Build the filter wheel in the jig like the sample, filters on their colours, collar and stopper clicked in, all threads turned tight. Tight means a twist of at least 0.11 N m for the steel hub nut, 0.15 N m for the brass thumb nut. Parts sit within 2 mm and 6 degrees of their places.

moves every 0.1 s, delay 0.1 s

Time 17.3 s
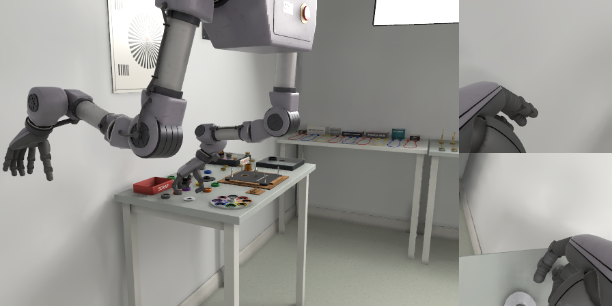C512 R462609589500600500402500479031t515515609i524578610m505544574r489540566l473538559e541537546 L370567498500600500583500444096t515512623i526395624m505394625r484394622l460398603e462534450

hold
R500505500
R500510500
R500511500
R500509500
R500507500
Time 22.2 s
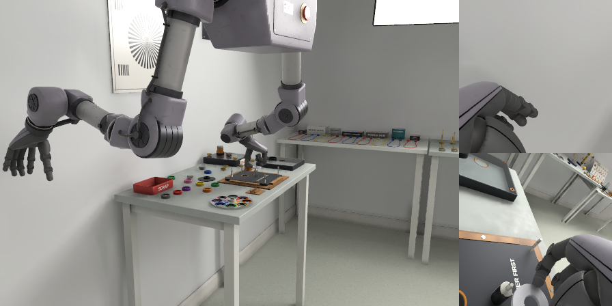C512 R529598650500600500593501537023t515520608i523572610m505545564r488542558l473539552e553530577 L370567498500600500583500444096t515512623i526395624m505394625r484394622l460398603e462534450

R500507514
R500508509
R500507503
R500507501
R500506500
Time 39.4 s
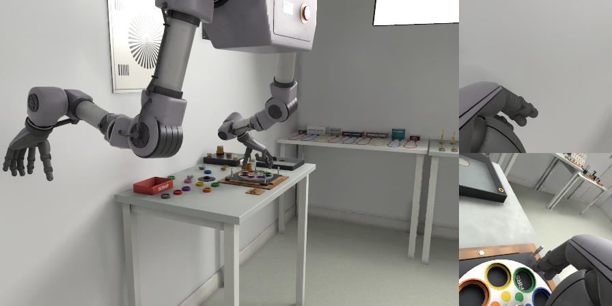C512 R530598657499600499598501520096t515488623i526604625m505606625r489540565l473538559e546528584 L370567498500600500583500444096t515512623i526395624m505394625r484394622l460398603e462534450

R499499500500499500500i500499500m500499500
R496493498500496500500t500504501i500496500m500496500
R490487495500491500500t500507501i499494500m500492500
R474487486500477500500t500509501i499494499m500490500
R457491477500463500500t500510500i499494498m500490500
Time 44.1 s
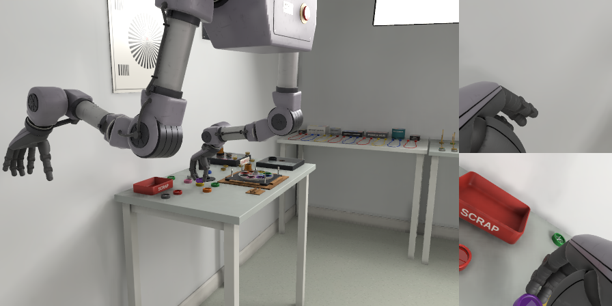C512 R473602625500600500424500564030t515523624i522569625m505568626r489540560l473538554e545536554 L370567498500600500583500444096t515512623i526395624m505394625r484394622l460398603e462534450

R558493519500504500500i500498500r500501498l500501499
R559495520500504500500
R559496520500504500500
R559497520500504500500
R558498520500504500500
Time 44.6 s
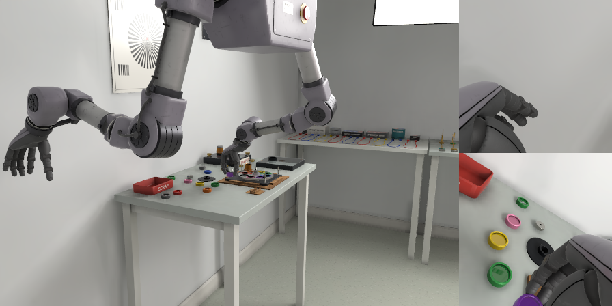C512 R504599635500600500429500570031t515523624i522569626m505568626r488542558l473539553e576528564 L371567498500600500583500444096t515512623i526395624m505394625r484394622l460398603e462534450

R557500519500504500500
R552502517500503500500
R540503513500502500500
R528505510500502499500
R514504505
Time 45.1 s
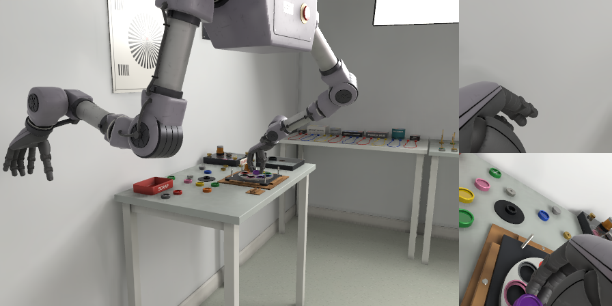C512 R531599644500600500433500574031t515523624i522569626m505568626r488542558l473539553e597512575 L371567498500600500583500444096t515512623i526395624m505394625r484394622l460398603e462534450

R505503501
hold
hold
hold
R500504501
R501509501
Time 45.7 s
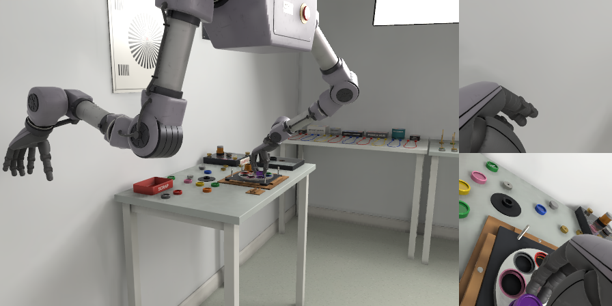C512 R533600644500600500433500574031t515523624i522569626m505568626r488542558l473539553e597511575 L370567498500600500583500444096t515512623i526395624m505394625r484394622l460398603e462534450

R501508500t499506499
R500505500
R500503501
R500503500
hold
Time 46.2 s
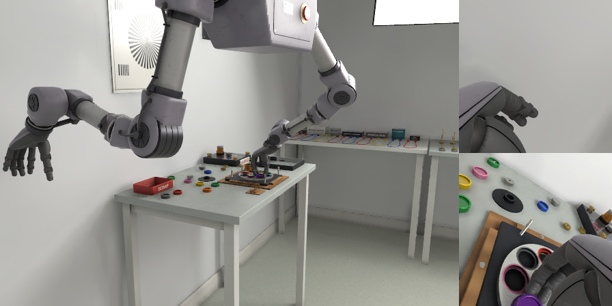C512 R533603645500600500433500574031t514523624i522569626m505568626r488542558l473539553e595514574 L370567498500600500583500444096t515512623i526395624m505394625r484394622l460398603e462534450

hold
R500500500
hold
Rt500505500m500497499
Rt500502500i500499500m500499500
Rt500500499i500501500m500501500
Rt500500499
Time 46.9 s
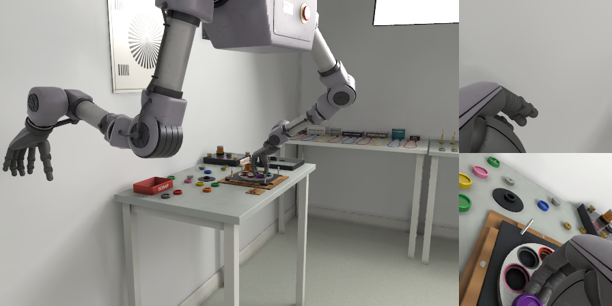C512 R533604645500600500433500574031t514522625i522569626m505569626r488542558l473539553e595514574 L370567498500600500583500444096t515512623i526395624m505394625r484394622l460398603e462534450

Rt500499500i500502500m500501500
Rm500501500
Rt500497500i500503500m500504500
Rt500496500i500504500m500506500
Rt500498500m500504500
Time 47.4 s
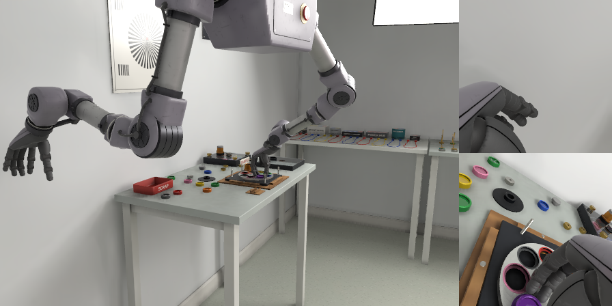C512 R533604645500600500433500574036t514520624i523571626m505571626r488542558l473539553e595514574 L370567498500600500583500444096t515512623i526395624m505394625r484394622l460398603e462534450

Rm500504500
R500498501
R500490501
R497482501
R484481501i500501500m500501500r500499502l500499502
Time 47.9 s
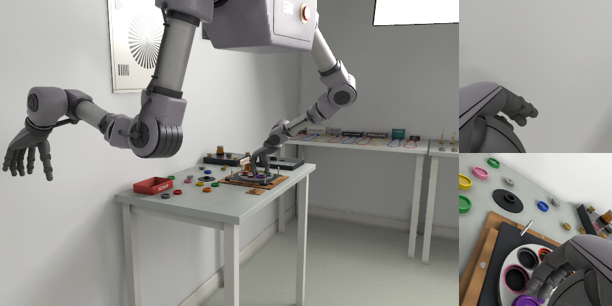C512 R533602644500600500433500574042t514518624i523574626m505575625r488542558l473539553e596513574 L370567498500600500583500444096t515512623i526395624m505394625r484394622l460398603e462534450

R468486501t501500500r500499505l500499504
R450491502m500499500r500499506l500499505
R439495503r500499505
R435500503r500500503l500500502
R435503502r500500502l500500501
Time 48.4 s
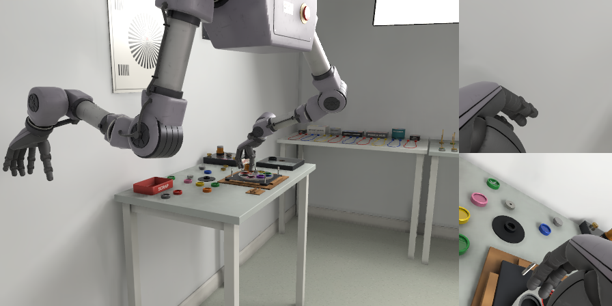C512 R510596646500600500433500574042t515518624i523575626m505575625r489540564l473537558e578524573 L371567498500600500583500444096t515512623i526395624m505394625r484394622l460398603e462534450

R434504502l500500501
R434505502
R435507503
R437509503
R439511502
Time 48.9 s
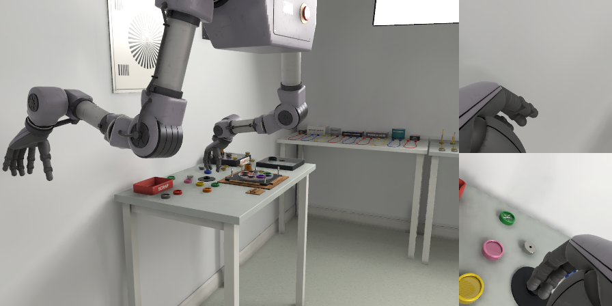C512 R476599648500600500433501574042t515518624i523575626m505575625r489540566l473538559e541533572 L371567498500600500583500444096t515512623i526395624m505394625r484394622l460398603e462534450

R446512502
R462512501
R478511501
R491508500
R497502500500500501500
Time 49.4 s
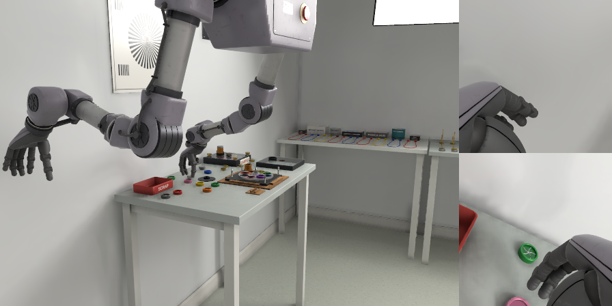C512 R454605649501600500433501574042t515518624i523575626m505575625r489540566l473538559e521528574 L370567498500600500583500444096t515512623i526395624m505394625r484394622l460398603e462534450

hold
R501500500
hold
hold
hold
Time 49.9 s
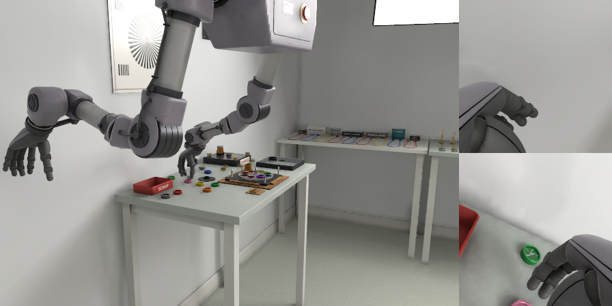C512 R454605648500600500433500574042t515518624i523575626m505575625r489540566l473538559e521529574 L370567498500600500583500444096t515512623i526395624m505394625r484394622l460398603e462534450

R501500501
hold
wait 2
R500502501
R500505501
R499507501
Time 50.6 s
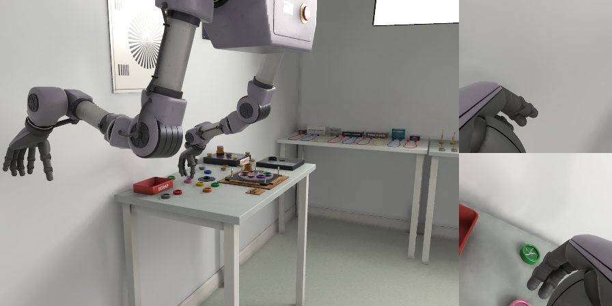C512 R454605649500600500433500574042t515518624i523575626m505575625r489540566l473538559e521528574 L370567498500600500583500444096t515512623i526395624m505394625r484394622l460398603e462534450

R499509500
R500510500
R500508499
R500504500
hold
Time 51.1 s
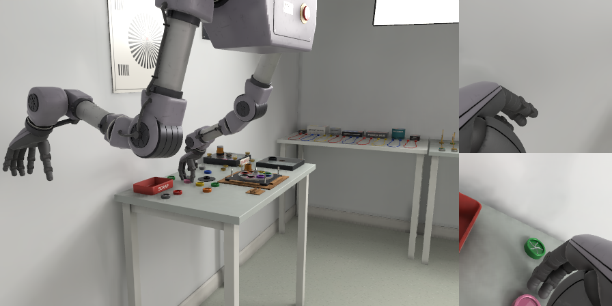C512 R454610649500600500433500574042t515518624i523575626m505575625r489540566l473538559e518527576 L371567498500600500583500444096t515512623i526395624m505394625r484394622l460398603e462534450

hold
R500500500
hold
hold
hold
R499500499
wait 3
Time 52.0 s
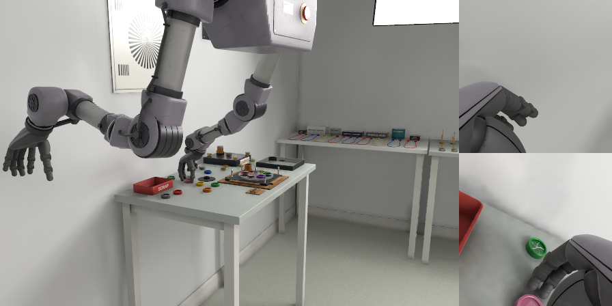C512 R454610649500600500433500574042t515518624i523575626m505575625r489540566l473538559e518527576 L370567498500600500583500444096t515512623i526395624m505394625r484394622l460398603e462534450

Rt500502500i500497500m500498500
Rt500505500i499494500m500495500
Rm500495500
Rt500504500i499494500m500495500
Rt500504500i499494500m500495500
Rt500501500i500498500m500499500
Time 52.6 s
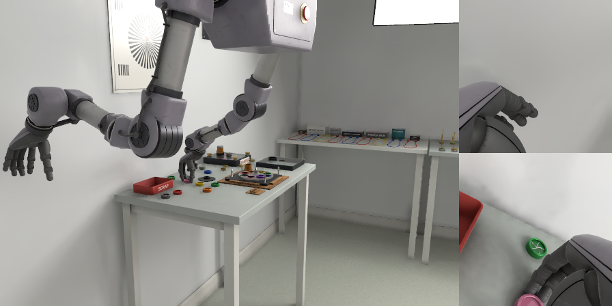C512 R454610649500600500433500574032t515522624i522569626m505569626r489540566l473538559e518527576 L370567498500600500583500444096t515512623i526395624m505394625r484394622l460398603e462534450

Rt501505499i500498499m500498499r500500499l500500499
Rt501508499i500498499r500500497l500500497
R500499500t501509499i500496499m500496499
R501493500i500495499r500500497l500500497
R505486500500501500500t500507499r500500497l500500498
R521480500l500500498
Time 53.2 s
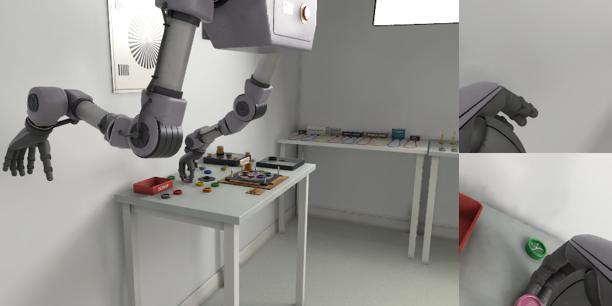C512 R454609649500600500433500574030t515523625i522568626m505569626r489540563l473538556e519527575 L370567498500600500583500444096t515512623i526395624m505394625r484394622l460398603e462534450

R539476499500502500500r500501497l500501498
R554478498
R561483497500502500500
R563489498500502500500
R566492498499502500500
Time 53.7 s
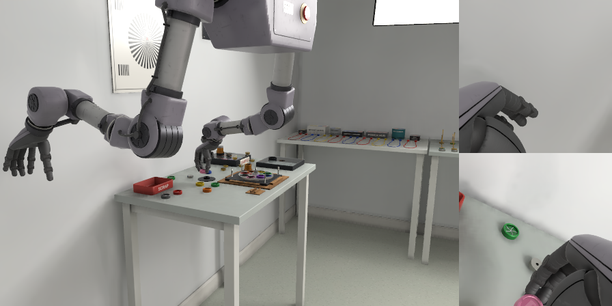C512 R475598648500600500435499576030t515523625i522568626m505569626r488541559l473538554e544533571 L371567498500600500583500444096t515512623i526395624m505394625r484394622l460398603e462534450

R566495498499502500500
R564498497500503500500
R560502497
R558506497499502499500
R544509499
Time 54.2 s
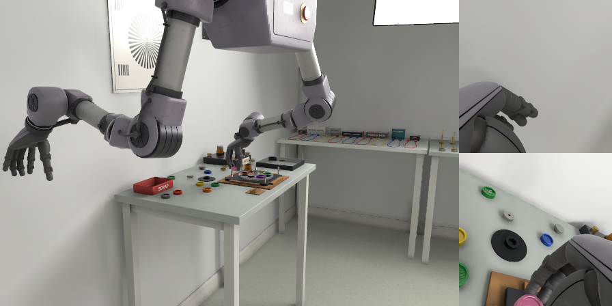C512 R509596646500600500438499579030t515523625i522568626m505569626r488541559l473538554e580524572 L370567498500600500583500444096t515512623i526395624m505394625r484394622l460398603e461534450

R526511500500501500500
R512509499
R504505499
hold
hold
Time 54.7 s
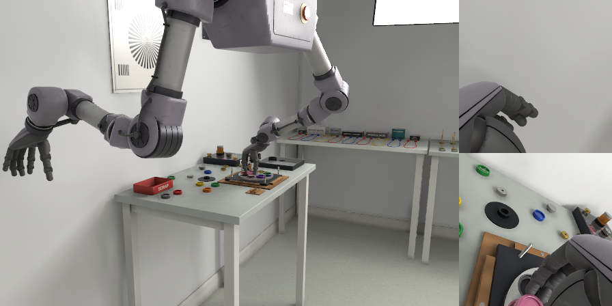C512 R522600645500600500440500580030t515523625i522568626m505569626r488541559l473538554e589519572 L371567498500600500583500444096t515512623i526395624m505394625r484394622l460398603e462534450

hold
R500504500
R500508500
R500508500
R500505500
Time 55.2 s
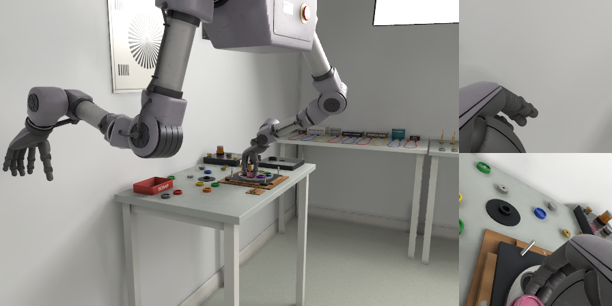C512 R522602645500600500440500580030t515523625i522568626m505569626r488541559l473538554e587520572 L370567498500600500583500444096t515512623i526395624m505394625r484394622l460398603e462534450

R500504500
R500503500
hold
hold
hold
Rt501504499i500498499m500498499
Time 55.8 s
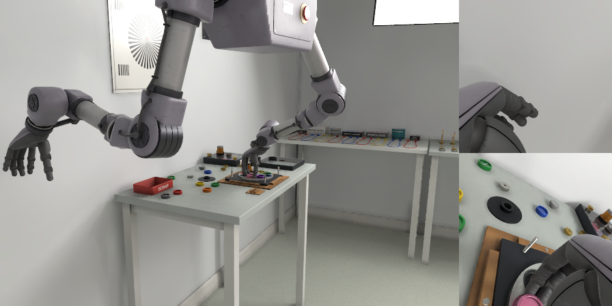C512 R522604645500600500440500580030t515523625i522568626m505569626r488541559l473538554e586521571 L371567498500600500583500444096t515512623i526395624m505394625r484394622l460398603e462534450

Rt501500500i500499500m500499500
Rt500499500i500501500m500501500
Ri500501500
Rt500499500i500501500m500502500
Rt500499500i500502500
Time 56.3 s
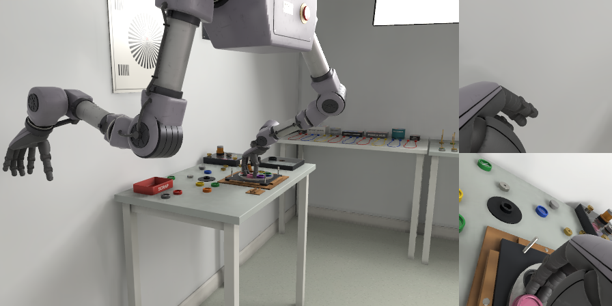C512 R522604645500600500440500580033t515521625i522569626m505570626r488541559l473538554e586521571 L370567498500600500583500444096t515512623i526395624m505394625r484394622l460398603e462534450

Rt500496500i500505500m500505500
Rt500497500i501506500r500499504l500499503
Ri500504500r500499505l500499504
Rr500499505l500499504
R498497499t500501500r500500504l500500503
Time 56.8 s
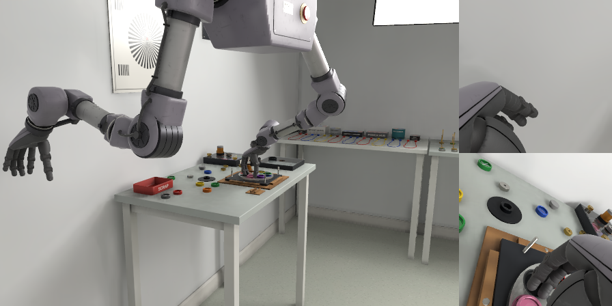C512 R522604645500600500440500580042t515518625i523575626m505575626r489540563l473538557e586521571 L370567498500600500583500444096t515512623i526395624m505394625r484394622l460398603e462534450

R496491497500498500500
R486488491500493500500
R471490481500485500500
R456493472500478500500
R449495467500473500500
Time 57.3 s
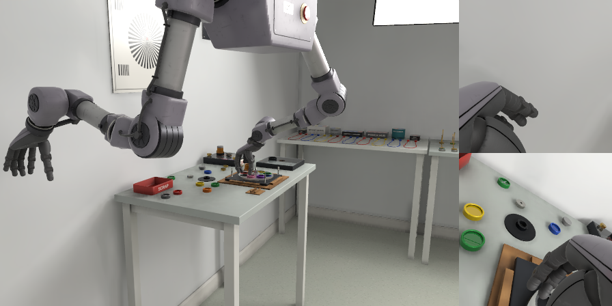C512 R511599638500600500425500566041t515519625i523575626m505575626r489540566l473538559e584523569 L371567498500600500583500444096t515512623i526395624m505394625r484394622l460398603e462534450

R447496465499471500500
R445497464499470500500
R444498465500471501500
R444499465500471501500
R444501464499471500500
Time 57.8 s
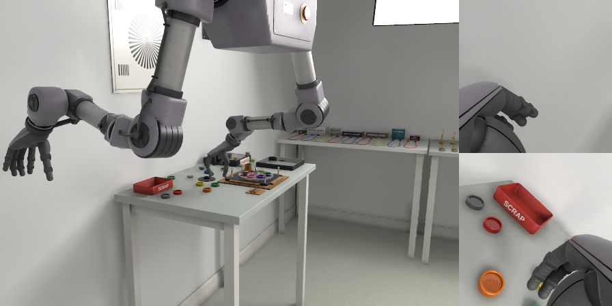C512 R482598620500600501402500519041t515519625i523575626m505575626r489540566l473538559e564532563 L371567498500600500583500444096t515512623i526395624m505394625r484394622l460398603e462534450

R445502465499471500500
R444503464499470500500
R445504464500471500500
R447506466500472500500
R452508469500475500500
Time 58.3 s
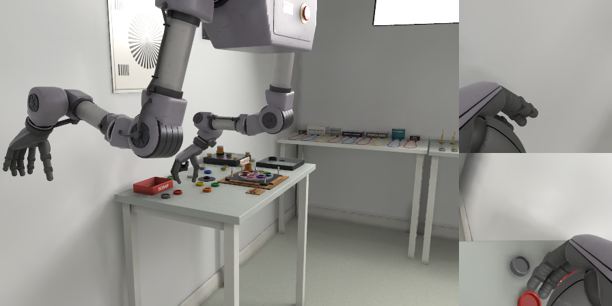C512 R453600601500600500406500467041t515519625i523575626m505575626r489540566l473538559e532535559 L370567498500600500583500444096t515512623i526395624m505394625r484394622l460398603e462534450

R462510476500480500500
R476512484500487500500
R489510492500493500500
R496505497
hold
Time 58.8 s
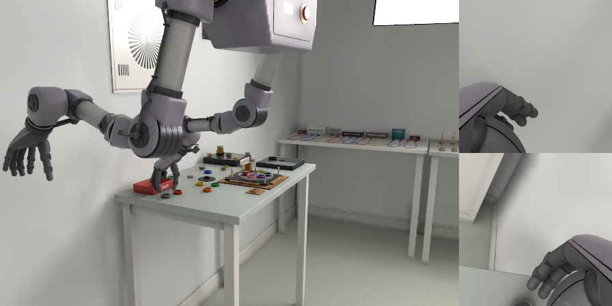C512 R441605594500600500415500447041t515519625i523575626m505575626r489540566l473538559e517531559 L370567498500600500583500444096t515512623i526395624m505394625r484394622l460398603e462534450

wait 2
R499500501
R498501501
R497501501
R497501501
R499503500
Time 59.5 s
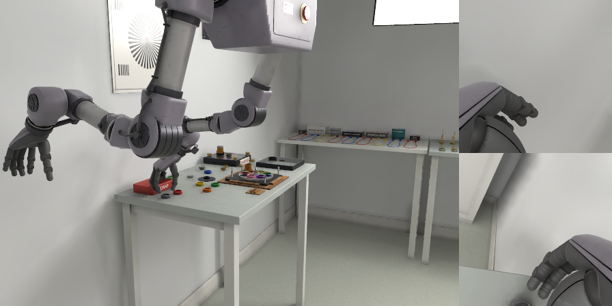C512 R440605594500600500415500447041t515519625i523575626m505575626r489540566l473538559e516531560 L370567498500600500583500444096t515512623i526395624m505394625r484394622l460398603e462534450

R500505500
R501507500
R500508500
R500508500
R500507500
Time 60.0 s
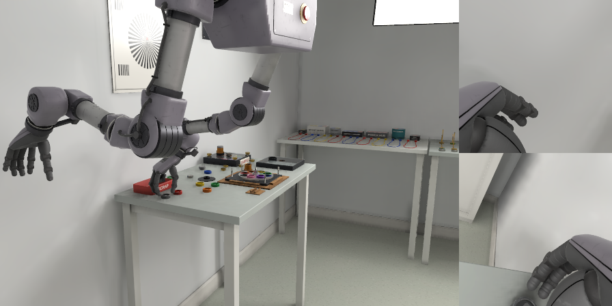C512 R440608594500600500415500447041t515519625i523575626m505575626r489540566l473538559e515530561 L370567498500600500583500444096t515512623i526395624m505394625r484394622l460398603e462534450

R499504500
hold
R500500500
hold
hold
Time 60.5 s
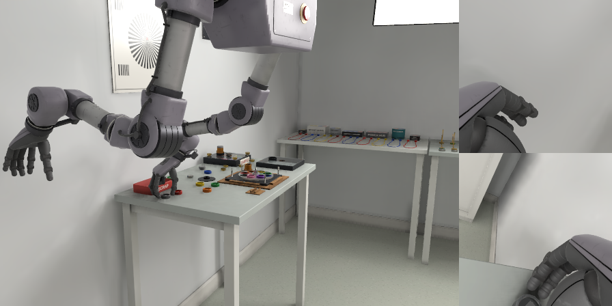C512 R440610594500600500415500447041t515519625i523575626m505575626r489540566l473538559e514530561 L371567498500600500583500444096t515512623i526395624m505394625r484394622l460398603e462534450

hold
Rt500505500i500496500m500495500
Rt500506500i499494500m500494500
Rt500506500i499494500m500494500
Rt500506500i499494500m500494500
Rt500503499i500498499m500498499
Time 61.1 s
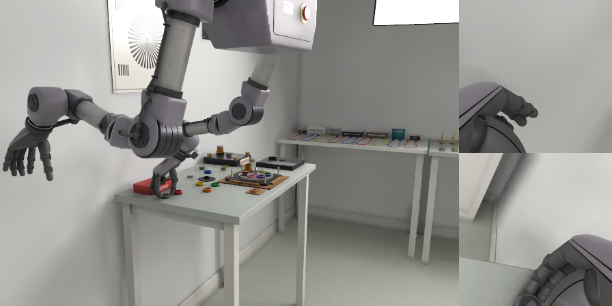C512 R439610594500600500415500447032t515523625i523570626m505570626r489540566l473538559e514530561 L370567498500600500583500444096t515512623i526395624m505394625r484394622l460398603e462534450

Rt501508498i500497499m500497498r500500498l500500499
R501497500r500500497l500500497
R501490501t501509498i500496499m500496499r500500497
R510484508500502500500r500500497l500500498
R524480519500505500500r500500497l500500498
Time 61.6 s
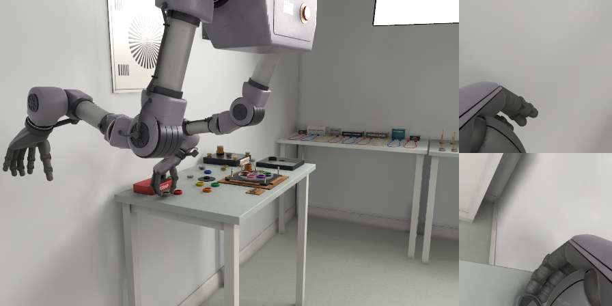C512 R440607594500600500415500447030t515524624i523570625m505570626r489540563l473538556e515530561 L370567498500600500583500444096t515512623i526395624m505394625r484394622l460398603e462534450

R539482530499508500500
R546486536499509500500r500501498l500501498
R549489539500509500500
R551492540500510500500
R551494540500510500500r500501499l500501499
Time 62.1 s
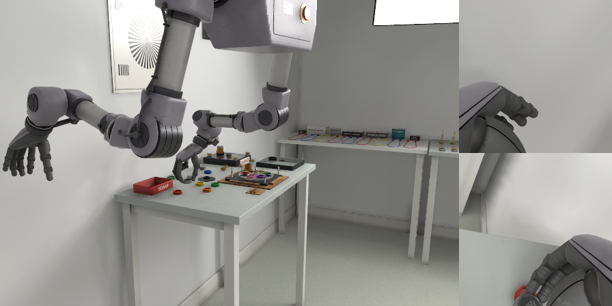C512 R462599611500600500408500460030t515524624i522570625m505569626r488541559l473539554e536534567 L370567498500600500583500444096t515512623i526395624m505394625r484394622l460398603e462534450

R550496540500510500500
R550497540500510500500
R550499539500510500500
R551499540500510500500
R550500540500510500500
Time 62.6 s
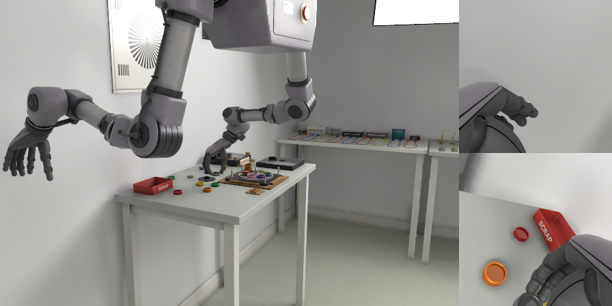C512 R489597632500600500402500478030t515524624i522570625m505569626r488542559l472539553e562526582 L370567498500600500583500444096t515512623i526395624m505394625r484394622l460398603e462534450

R549502539500510500500
R548504537500510500500
R541505532500508500500
R530505524500506500500
R517505514
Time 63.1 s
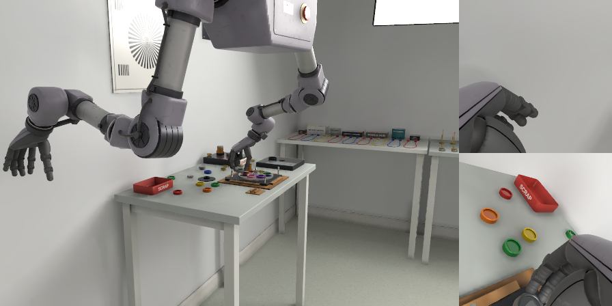C512 R514599652499600500400499496030t515524624i522570625m505569626r488542559l472539553e576513595 L371567498500600500583500444096t515512623i526395624m505394625r484394622l460398603e462534450

R508504506
hold
hold
R501505500500501499500
R502509500
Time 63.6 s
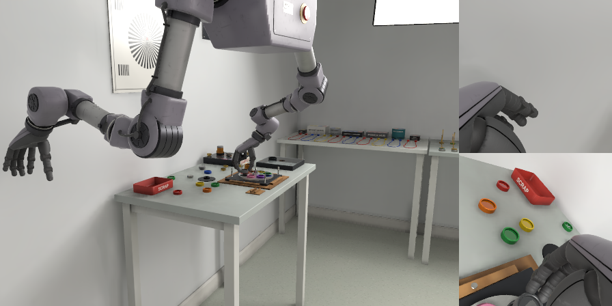C512 R516600653500600500400500497030t515524624i522570625m505569626r488542559l472539553e575513595 L371567498500600500583500444096t515512623i526395624m505394625r484394622l460398603e462534450

R501509500
R500506500
R500504500
R500503500
hold
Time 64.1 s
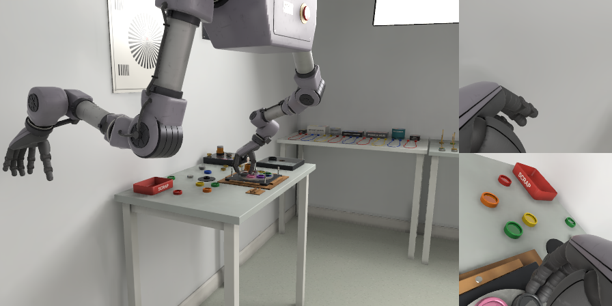C512 R516604653500600500400500497030t515524624i522570625m505569626r488542559l472539553e573515595 L370567498500600500583500444096t515512623i526395624m505394625r484394622l460398603e462534450

Rt500507499
hold
hold
Rt500504499i500498500m500498499
Rt501500500i500501500m500501500
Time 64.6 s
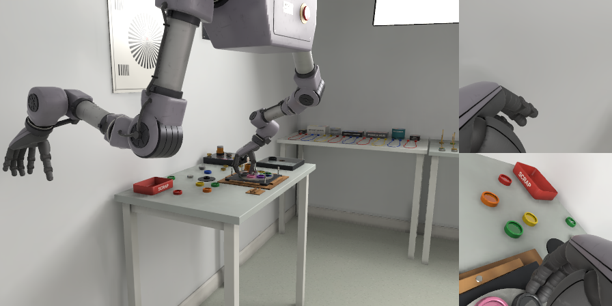C512 R516604653500600500400500497031t515524625i523570625m505569626r488542559l472539553e573515595 L370567498500600500583500444096t515512623i526395624m505394625r484394622l460398603e462534450

hold
Rt500499500i500501500m500501500
Ri500501500m500501500
Rt500498500i500501500m500502500
Rt500495500i500504500m500505500
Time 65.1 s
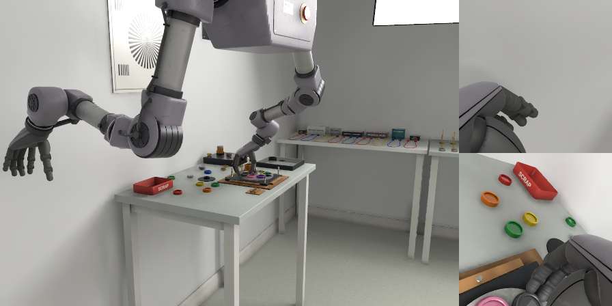C512 R516604653500600500400500497034t515523625i523571625m505571626r488542559l472539553e573515595 L370567498500600500583500444096t515512623i526395624m505394625r484394622l460398603e462534450

Rm500506500
Rt500497500i500502500
Rr500499502l500499501
R500496500m500499500l500499502
R499490500
